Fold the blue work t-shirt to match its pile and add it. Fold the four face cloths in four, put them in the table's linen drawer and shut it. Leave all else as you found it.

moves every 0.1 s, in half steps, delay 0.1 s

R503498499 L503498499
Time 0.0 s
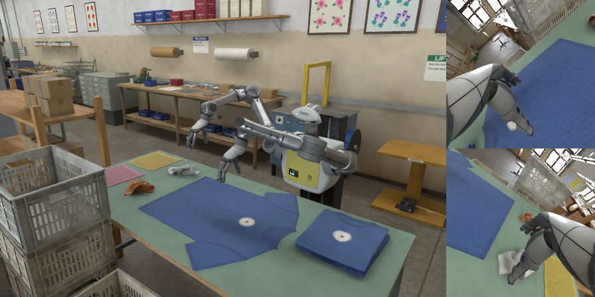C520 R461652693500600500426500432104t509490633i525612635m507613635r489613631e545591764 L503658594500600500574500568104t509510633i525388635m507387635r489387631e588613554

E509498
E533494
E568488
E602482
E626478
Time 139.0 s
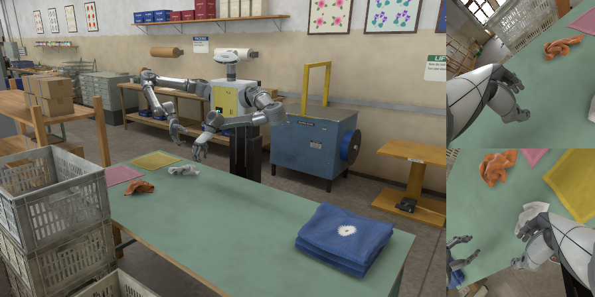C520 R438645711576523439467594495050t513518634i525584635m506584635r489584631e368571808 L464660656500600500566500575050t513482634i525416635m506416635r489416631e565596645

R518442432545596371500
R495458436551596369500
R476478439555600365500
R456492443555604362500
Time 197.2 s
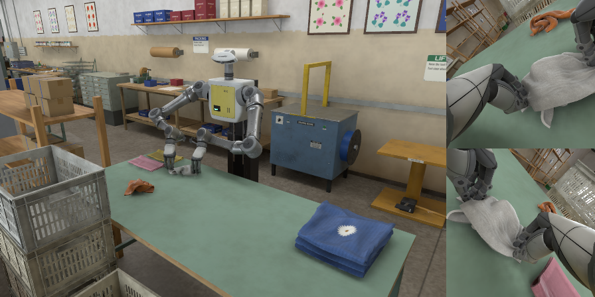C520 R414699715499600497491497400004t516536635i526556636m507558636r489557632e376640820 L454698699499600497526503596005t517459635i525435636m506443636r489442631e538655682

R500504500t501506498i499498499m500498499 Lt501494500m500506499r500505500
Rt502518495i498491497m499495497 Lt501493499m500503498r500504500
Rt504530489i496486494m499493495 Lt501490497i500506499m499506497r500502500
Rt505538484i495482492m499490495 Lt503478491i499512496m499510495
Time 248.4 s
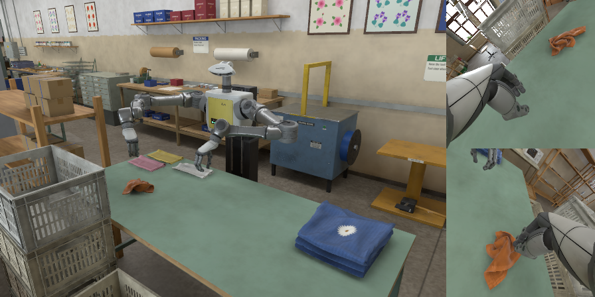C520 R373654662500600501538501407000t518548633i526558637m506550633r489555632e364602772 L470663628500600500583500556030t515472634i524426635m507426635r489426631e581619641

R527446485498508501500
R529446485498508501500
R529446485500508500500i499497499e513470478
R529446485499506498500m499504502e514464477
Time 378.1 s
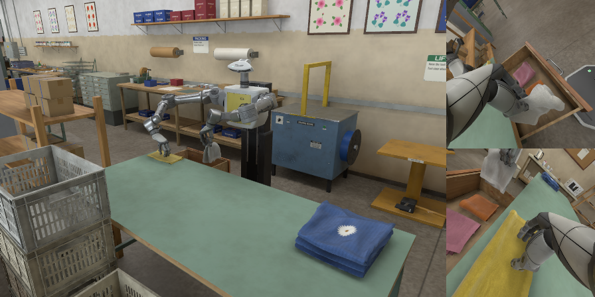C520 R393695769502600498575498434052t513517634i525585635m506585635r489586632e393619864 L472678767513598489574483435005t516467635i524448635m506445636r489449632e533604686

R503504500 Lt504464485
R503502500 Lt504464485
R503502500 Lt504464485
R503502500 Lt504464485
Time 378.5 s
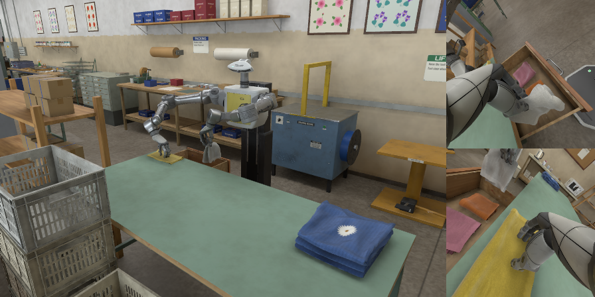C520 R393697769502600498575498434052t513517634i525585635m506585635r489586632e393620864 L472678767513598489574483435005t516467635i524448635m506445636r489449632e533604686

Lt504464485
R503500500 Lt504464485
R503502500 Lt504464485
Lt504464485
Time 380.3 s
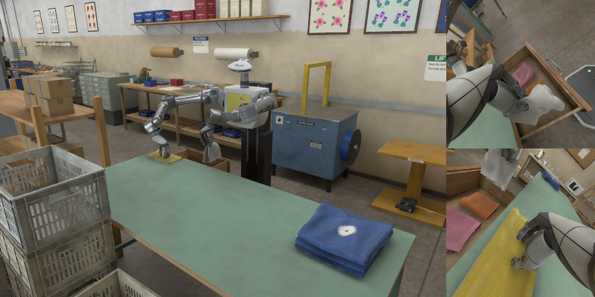C520 R393698769501600498575498434044t513519634i525579636m506580636r489581632e393621864 L472678767513598489574483435005t516467635i524448635m506445636r489449632e533604686

Ri500493500m500494500r500494500 Lt504464485
Rt501505500i500493500m500494500r500494500 Lt504464485
R503502500t501505500i500493500m500494500r500494500 Lt504464485
Rt501506500i500493500m500494500r500494500 Lt504464485
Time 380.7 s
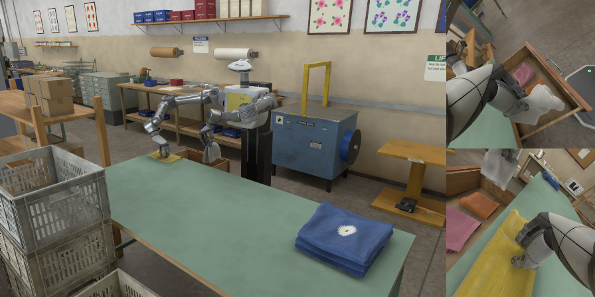C520 R393698769501600498575498434034t514522634i525572636m506573636r489573632e393621864 L472678767513598489574483435005t516467635i524448635m506445636r489449632e533604686

Rt501506500i500492500m500494500r500494500 Lt504464485
R504504502t501506500i500492499m500494500r500494500 Lt504464485
Rt501507500i500492499m500494500r500494500 Lt504464485
Rt501507500i500493500m500494500r500494500 Lt504464485
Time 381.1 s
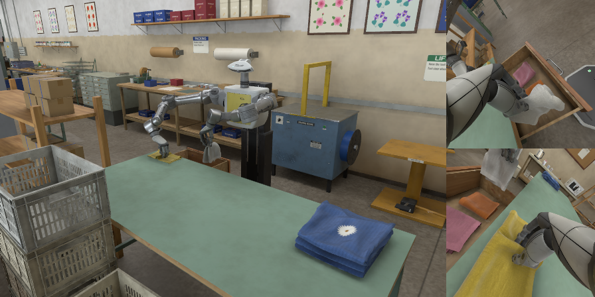C520 R393698769501600498575498434021t515527635i525563636m506565636r489565632e393621864 L472678767513598489574483435005t516467635i524448635m506445636r489449632e533604686

Rt501508500i500494500m500495500r500494500 Lt504464485
Rt501509499i500492499m500494499r500494499 Lt504464485
R503504500t501504499i500491498m500494500r500494499 Lt504464485
Ri499496499m500494500r500494500 Lt504464485
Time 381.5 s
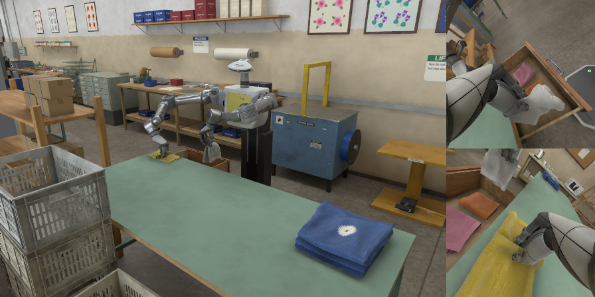C520 R393698769501600498575498434013t515529636i526558637m507559635r489557631e393621864 L472678767513598489574483435005t516467635i524448635m506445636r489449632e533604686

Rm500494500r500495500 Lt504464485
R501504502t501509499i499496499m500498499 Lt504464485
Rt502521495i498490496m499496497 Lt504464485
Rt504533489i496484493m499493495 Lt504464485
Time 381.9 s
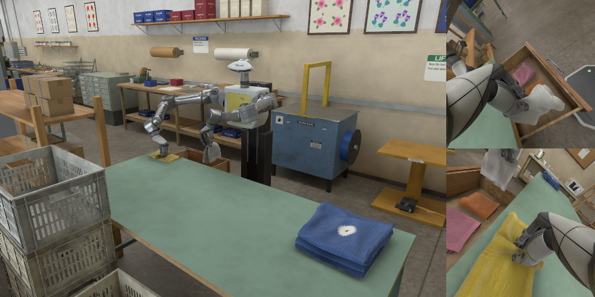C520 R393698769501600498575498434010t515529635i525555636m507555636r489552631e393621864 L472678767513598489574483435005t516467635i524448635m506445636r489449632e533604686

Rt505537485i494480491m499491495 Lt504464485
R504502502t504535486 Lt504464485
Rt504534486 Lt504464485
R503504500t504535486m500490496 Lt504464485
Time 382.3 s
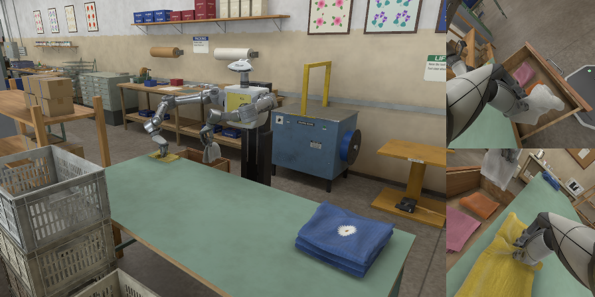C520 R393698769501600498575498434003t516533635i526551635m506554635r489552631e393621864 L472678767513598489574483435005t516467635i524448635m506445636r489449632e533604686

Rt504535486 Lt504464485
Rt504535486 Lt504464485
Rt504536486 Lt504464485
Rt504536486m498490495 Lt504464485
R504506502t504536486 Lt504464485
Rt504536486 Lt504464485
R503504500t504536486 Lt504464485
Rt504536486 Lt504464485
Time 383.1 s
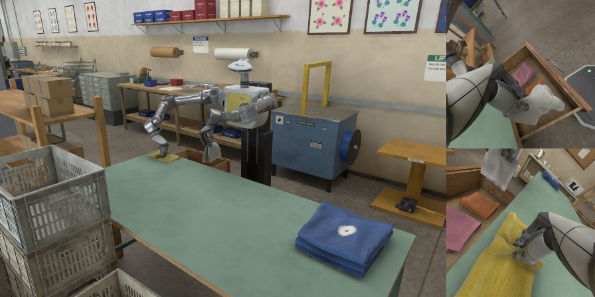C520 R393698769501600498575498434003t516534635i526552635m507554635r489552631e393621864 L472678767513598489574483435005t516467635i524448635m506445636r489449632e533604686

Rt504536485 Lt504464485
Rt504536485 Lt504464485
Rt504536485 Lt504464485
Rt504536485 Lt504464485
Rt504536485 Lt504464485
Rt504536485 Lt504464485
Rt504536485 Lt504464485
Rt504536485 Lt504464485
Rt504536485 Lt504464485
Rt504536485 Lt504464485
Rt504536485 Lt504464485
Rt504536485 Lt504464485
Rt504536485 Lt504464485
Rt504536485 Lt504464485
Rt504536485 L503500500t504464485
R503502500t504536485 L501504502499500498500t504464485
R504498502t504536485 L500508503t504464485
R504490502t504536485 L497514503496500498500t504464485
R504480502t504536485 L498522501496500498500t504464485
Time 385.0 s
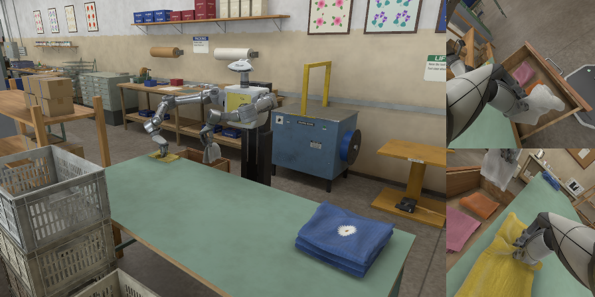C520 R393698769501600498575498434003t516534635i526552635m507554635r489552631e393621864 L472678767514598488574482435005t516467635i524448635m506445636r489449632e533605686

R503470500t504536486 L500532503496500495500t504464485
R503464500t504536486 L501538502495500494500t504464485
R503462500t504536486 L504540499493500492500t504464485
R503462500t504536485m499489495 L510542494492500491500t504464485
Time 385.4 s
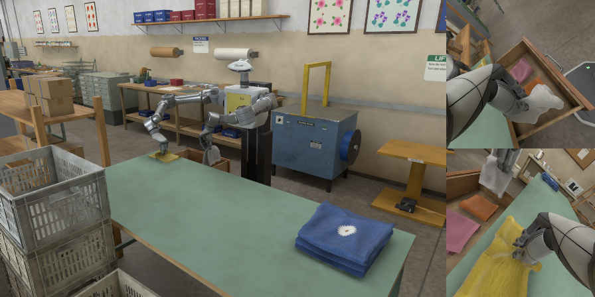C520 R393693769501600498575498434003t516534635i526552635m507554636r489552631e393619865 L471685768517597485573478436005t516467635i524448635m506446636r489449632e529608688

R503460500502500499500t505536485 L515542490491500492500t504464485
R503456500t505536485 L516544488489500491500t504464485
R503454500t505536485m497489495 L513546491489500488500t504464485
R503454500501500502500t505537485 L510548496488500486500t504464485
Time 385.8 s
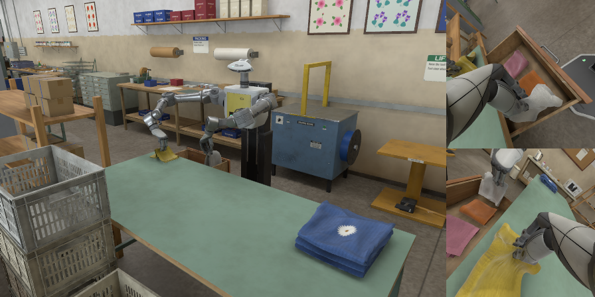C520 R393685769502600499575498434002t516534635i526552635m509553636r489552631e392615866 L473694765523595479572469437005t516467635i524448635m506446636r489449632e527612689

R503454500t505537485 L504546499488500486500t504464485
R503454500501500502500t505537485 L500542503489500488500t504464485
R504460502t505537485m498488494e499478498 L491536511489500491500t504464485
R504464502t505537485 L482532519492500494500t504464485
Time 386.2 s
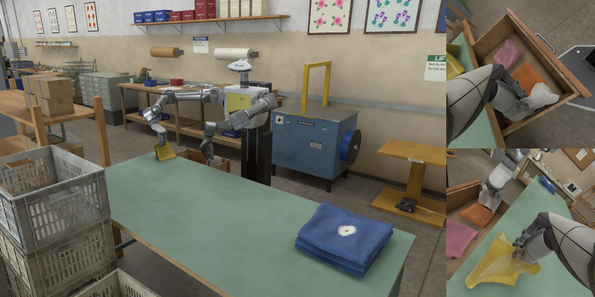C520 R393676770501600499575499434002t516534635i526552635m507554636r489552631e392611867 L474703765532591472568458440004t516467635i524448635m506446636r489449632e521616694

R504468502t505537485 L473526526493500495500t504464485
R503472503t505537485 L467524532496500495500t504464485
R503474503t505537485 L467524532t504464485
R503474503501500502500t505537485 L470524529t504464485
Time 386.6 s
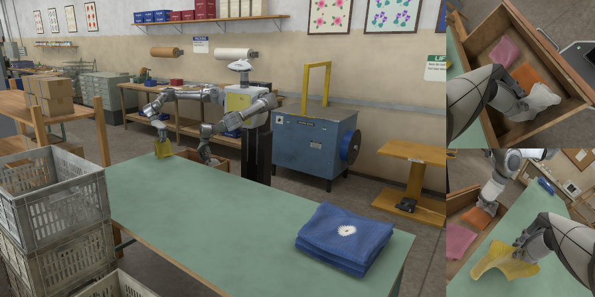C520 R393670770501600499575499434002t516534635i526552635m504553636r489552631e392607868 L469709769536587468566452442004t515468635i524448635m506446636r489449632e511619702

R504476505t505537485 L473524526t504464486
R505476506t505537485 L473524526t504464486e472516532
R505480509501500502500t505537485 L473524526t504464485
R504482510t505537485 L471524528500500503500t505464485
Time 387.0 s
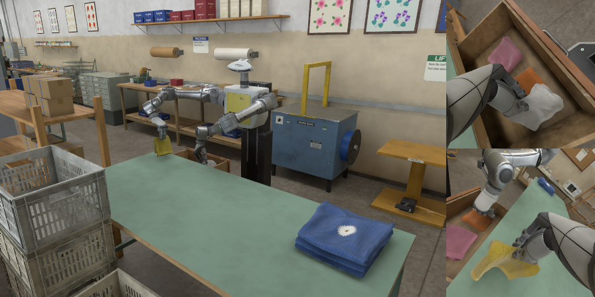C520 R393666771500600500575500434002t516534635i526552635m504553636r489552631e393605869 L463714774537587468566451442004t515468635i524448635m506446636r489449632e506624708

R504484510501500502500t505537485 L471524525501500504500t505464485
R506486510501500502500t505537485 L474524525504500505500t505464485
R509488513t505537485 L477522523504500505500t505464485
R509492513501500502500t505537485 L480520520504500505500t504464485
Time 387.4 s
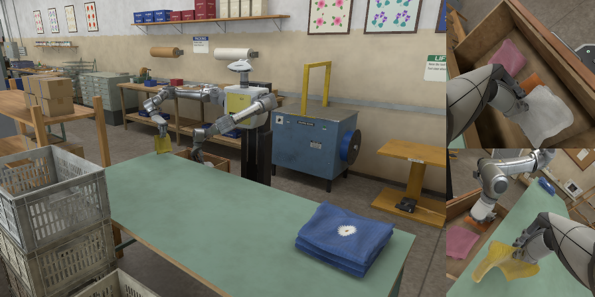C520 R393662773499600501575501434002t516534635i526552635m504553636r489552631e393603870 L456720780536588469566453442004t515468635i524448635m506446636r489449632e502628714

R509494513t505537485 L485516516502500506500t504464485
R508496509501500502500t505537485 L489512512502500506500t504464485
R507496508t505537485 L494508508t504464485
Rt505537485 L497504505503500503500t504464485
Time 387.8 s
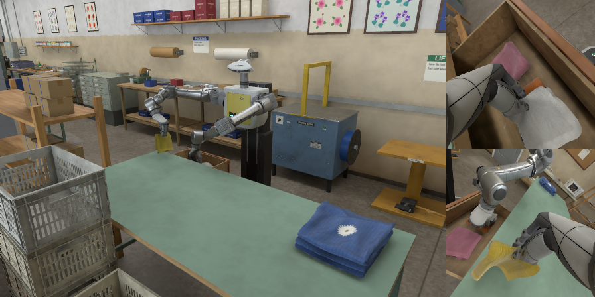C520 R394661776498600501575502434002t516534635i526552635m504553636r489552631e394602873 L452724784533590471568456441004t516467635i524448635m506446636r489449632e500632718

R504498502t505537485 Lt504464485
Rt505537485 Lt504464485
Rt505537485 Lt504464485
Rt505537485 Lt504464485
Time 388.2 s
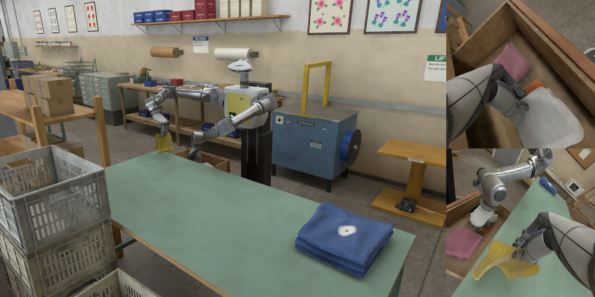C520 R395661776498600502575502434002t516534635i526552635m504553636r489552631e394602873 L451725785532591472568458440004t516467635i524448635m506446636r489449632e501633718

Rt505537485 Lt504464485
Rt505537485 Lt504464485
Rt505537485 Lt504464485
Rt505537485 Lt504464485
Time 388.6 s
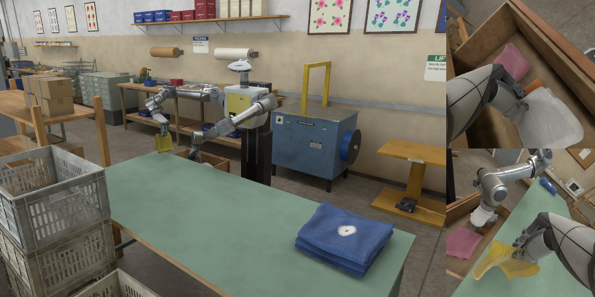C520 R395661776498600502575502434002t516534635i526552635m504553636r489552631e394602873 L451725785532591472568458440004t516467635i524448635m506446636r489449632e501633718

Rt505537485 Lt504464485
Rt505537485 Lt504464485
Rt505537485 Lt504464485
Rt505537485 Lt504464485
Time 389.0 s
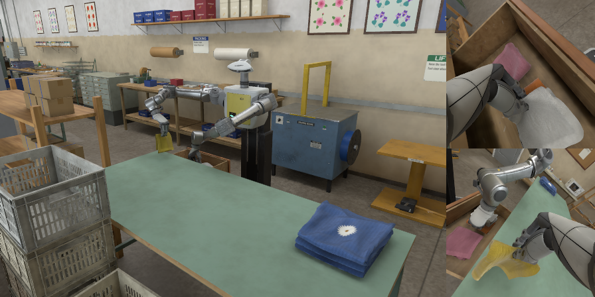C520 R395661776498600502575502434002t516534635i526552635m504553636r489552631e394602873 L451725785532591472568458440004t516467635i524448635m506446636r489449632e501633718

Rt505537485 Lt504464485
Rt505537485 Lt504464485
Rt505537485 Lt504464485
Rt505537485 Lt504464485
Rt505537485 Lt504464485
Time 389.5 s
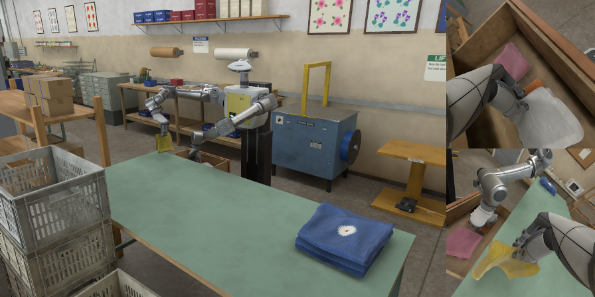C520 R395661776498600502575502434002t516534635i526552635m504553636r489552631e394602873 L451725785532591472568458441004t516467635i524448635m506446636r489449632e501633718

Rt505537485 Lt504464485
Rt505537485 Lt504466487i496516493m500510495r500498500
Rt505537485 L500498503t502480493i499502498m500498498r500489501
Rt505537485 L498496504499500498500t499500498i501483501m500483500r500479501
Rt505537485 L495494507t498511499i501474500m499478500r500477501
Rt505537485 L494492508499500498500t498515500i500477499m500482499r500486499
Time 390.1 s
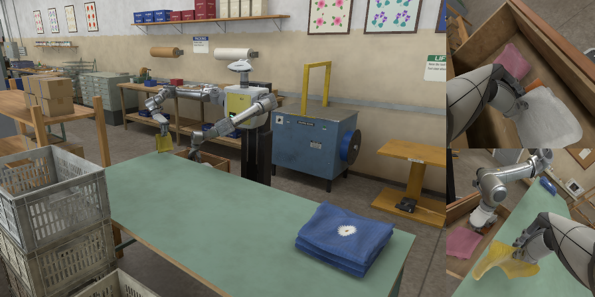C520 R395661776498600502575502434002t516534635i526552635m504553636r489552631e394602873 L451724785533590472568457441014t516466633i525438636m507434636r489433633e500633718

Rt505537485 L492490509m500489499r500492498
Rt505537485 L494490508t499504500i499496500m500496500r500495499
Rt505537485 L494490508
Rt505537485 L494488508t500499500
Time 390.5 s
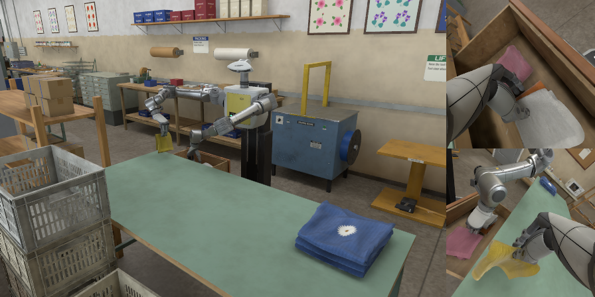C520 R395661776498600502575502434002t516534635i526552635m504553636r489552631e394602873 L449723787533590471568456441043t514479634i525420635m506420635r489421631e498632720

Rt505537485 L494488508i500501500
Rt505537485 L495488507
Rt505537485 L495492504
Rt505537485 L498494501
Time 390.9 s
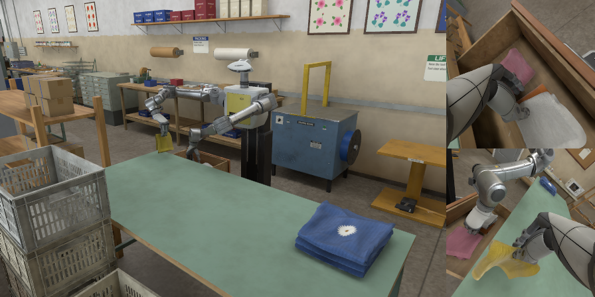C520 R395661776498600502575502434002t516534635i526552635m504553636r489552631e394602873 L447721788533590471568456441042t514478634i524420635m506420635r489420631e497631722

Rt505537485
Rt505537485
Rt505537485
Rt505537485
Rt505537485 L503496500
Rt505537485 L503490500
Rt505537485 L504480502501500502500
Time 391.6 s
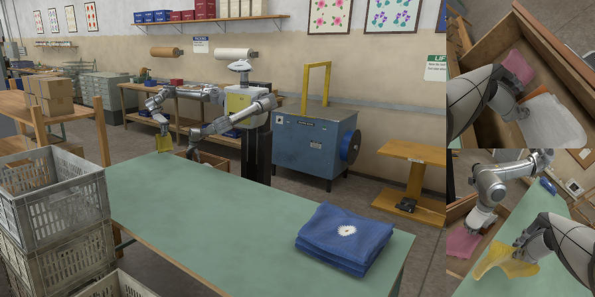C520 R395661776498600502575502434002t516534635i526552635m504553636r489552631e394602873 L447720788533590471568456441042t514478634i524420635m506420635r489420631e497631722

Rt505537485 L504468502504502505500
Rt505537485 L504456499507502508500
Rt505537485 L508444493508500509500
R504496502t505537485 L515434487508498509500e523462456
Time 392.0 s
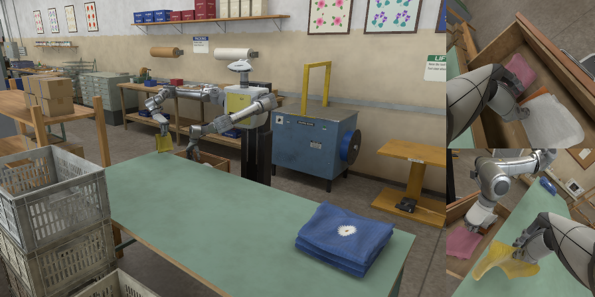C520 R395661776498600502575502434002t516534635i526552635m504553636r489552631e394602873 L447713788529592474569461439042t514478634i524420635m506420635r489420631e498628719

R504496502501500502500t505537485 L525426473508498509500
R505496503t505537485 L535426461508498509500
R507498505t505537485 L543430452508498509500
R507496505501500502500t505537485 L543438446508498509500
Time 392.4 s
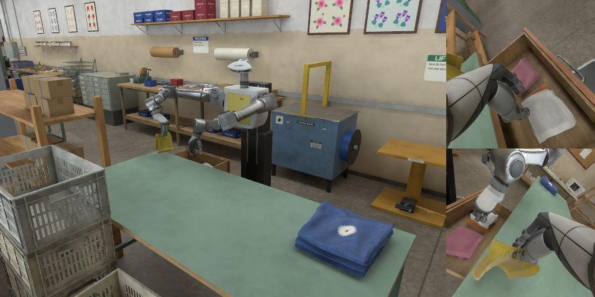C520 R395661776498600502575503434002t516534635i526552635m504553636r489552631e394601873 L452699783523595480572469438042t514478634i524421635m506420635r489420631e505620708

R508496506t505537485 L539444445508498509500
R511498509501500502500t505537485 L537450442508496506500
R515500514501500502500t505537485 L534452436508494506500
R517500517t505537485 L532456430507492508500
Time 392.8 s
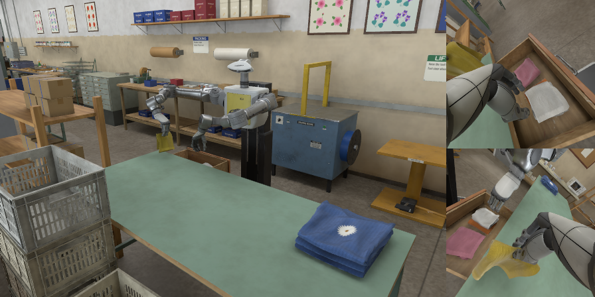C520 R396661778497600503575504434002t516534635i526552635m504553636r489552631e394601875 L459688771517598486575478438042t514478634i524421635m506420635r489420631e519614694

R520500520501500502500t505537485e506486516 L532460424507490508500
R520500523503500503500t505537485 L530462421505490506500
R521498524503500503500t505537485 L528468420505490506500
R522500526t505537485 L525472420504490507500e583468467
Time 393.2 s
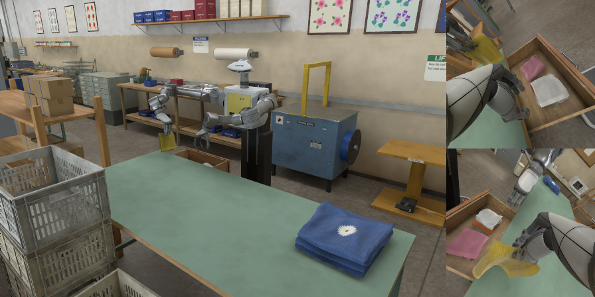C520 R400662782495600504575506434002t516534635i526552635m504553636r489552631e396598878 L465680756512599491580485442042t514478634i524421635m506420635r489420631e537610684

R525502526503500503500t505537485 L525476420502488506500
R526504527t505537485 L525478420504488505500
R529504530503500503500t505537485 L524482418504486505500
R530506532503500503500t505537485 L523484417502486506500
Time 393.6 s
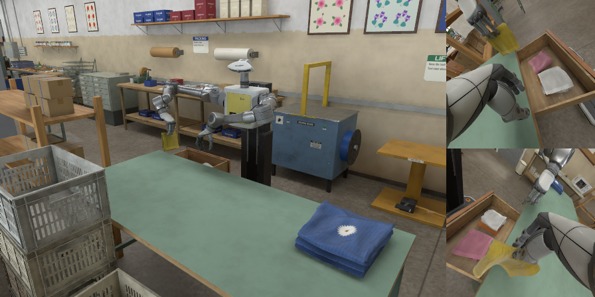C520 R404663788493600505575508434002t516534635i526552635m504553636r489552631e398596883 L469675739508600495585491449042t514478634i524421635m506420635r489420631e555604678

R532508533504500505500t505537485 L521484415502484506500
R532510536505500503500t505537485 L520486416502484506500
R534512536505500503500t505537485 L520490416501484504500
R534516536504500505500t505537485 L520494416501484504500
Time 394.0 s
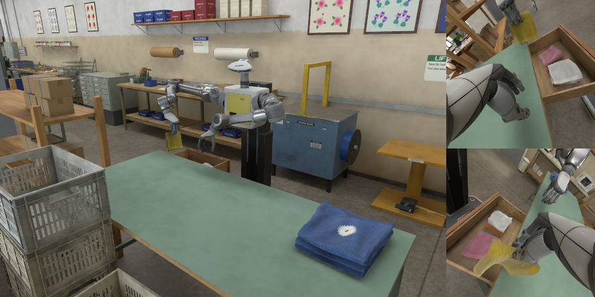C520 R410665795491599508575512435002t516534635i526552635m504553636r489552631e400593889 L473672722504600498591495459042t514478634i524421635m506420635r489420631e570601676

R536520535504500505500t505537485 L521496415501482504500
R536526535504500505500t505537485 L523498417501482504500
R537530534505500506500t505537485 L521500423500482503500
R533532529505500506500t505537485 L519500433500482503500e532490504
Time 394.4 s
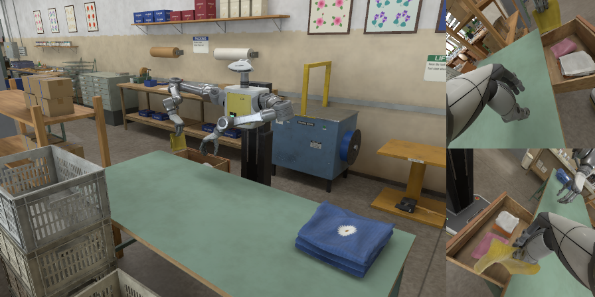C520 R417670802487599511574517435002t516534635i526552635m504553636r489552631e403591894 L477672705501600500595498470042t514478634i524421635m506420635r489420631e582599677

R527528525504500505500t505537485 L515498447500486503500e524492503
R521524518t505537485 L513498460500490503500
R515514514501500502500t505537485 L508498472500492500500
R509508508501500502500t505537485 L505500485
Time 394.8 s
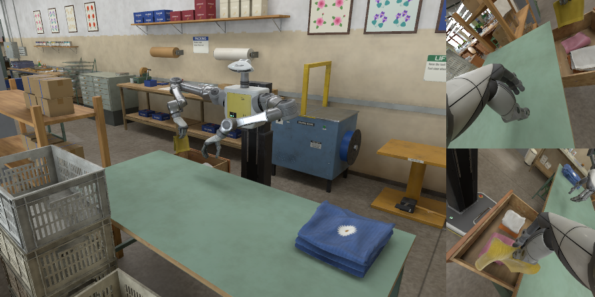C520 R422675806485598513574520436002t516534635i526552635m504553636r489552631e404592896 L479672694500600500598500479042t514478634i524421635m506420635r489420631e588598677

R504502505t505537485 L503498495
Rt505537485 L503498500498500501500
Rt505537485
Rt505537485
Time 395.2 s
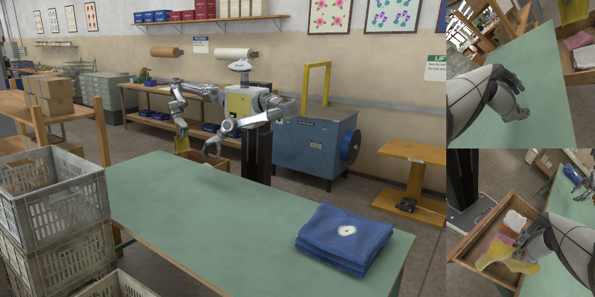C520 R422676807484598514574521436002t516534635i526552635m504553636r489552631e404592896 L480672693500600500598500480042t514478634i524421635m506420635r489420631e589598677

Rt505537485
Rt505537485
Rt505537485
R503500500t505537485
R506502500t505537485e496518495
R507508499t505537485e495530497
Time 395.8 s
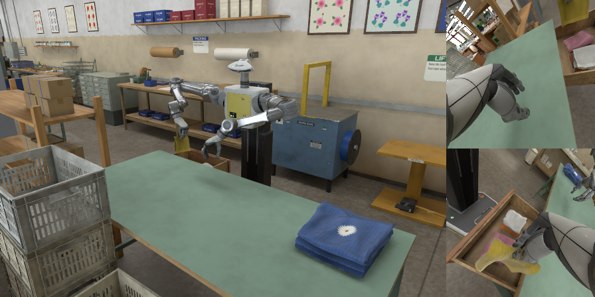C520 R422676807484598514574521436002t516534635i526552635m504553636r489552631e404592896 L480672693500600500598500480042t514478634i524421635m506420635r489420631e589598677

R509514498t505537485e494542502
R507522496t505537485e493550498
R510528496501500502500t505537485e492548497
R509532498t505537485
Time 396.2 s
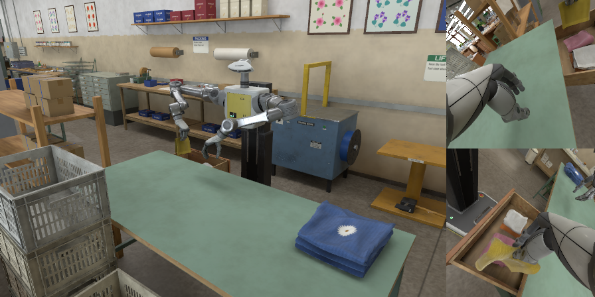C520 R423679807484598514574521436002t516534635i526552635m504553636r489552631e403599897 L480672693500600500598500480042t514478634i524421635m506420635r489420631e589598677

R507534499501500504500t505537485
R500534503501502504500t505537485
R494532511504500505500t505537485
R483528517507500508500t505537485
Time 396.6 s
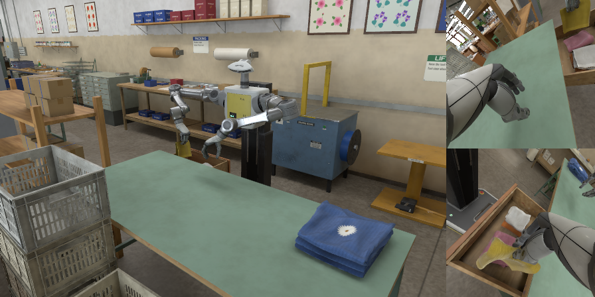C520 R424687806483597515573523436002t516534635i526552635m504552636r489552631e402606895 L480672693500600500598500480042t514478634i524421635m506420635r489420631e589598678

R477526523508500509500t505537485
R474528525509500511500t505537484
R476530524509500513500t505537484
R479532521509500513500t505537484
